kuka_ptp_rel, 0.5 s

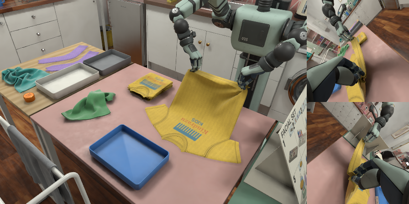R joints 135 -6 -22 81 -68 -27 -36, 538 -117 997, -1 0 -100, 27 96 0, 0, tips 14 36 102, 19 49 105, 4 49 105, -10 44 103. L joints 131 33 43 89 23 -42 -87, 538 134 999, 0 0 -100, -26 96 0, 0, tips 9 -45 99, 18 -42 104, 2 -50 107, -10 -41 102. Torso joints 681. Base. Camera 1447 357 1534, -63 -50 -59, -62 78 0

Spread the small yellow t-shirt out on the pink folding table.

R: PTP_REL {A1 0.12, A2 0.05, A3 0.16, A4 -0.34, A5 -0.04, A6 -0.27, A7 0.40}
R: GRIP(0.0)
L: PTP_REL {A1 0.06, A2 -0.02, A3 -0.07, A4 -0.22, A5 0.00, A6 -0.24, A7 -0.07}
